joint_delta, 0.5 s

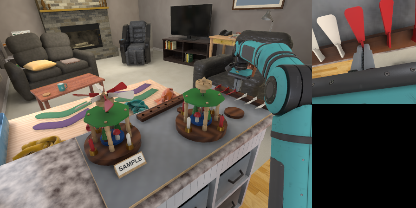R joints 56 24 72 0 83 44, 527 -695 923, 0 0 -100, 98 -17 0, 3. Camera 177 256 1350, 64 -60 -48, -70 -71 -5

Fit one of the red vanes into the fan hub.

R481457450503598466498
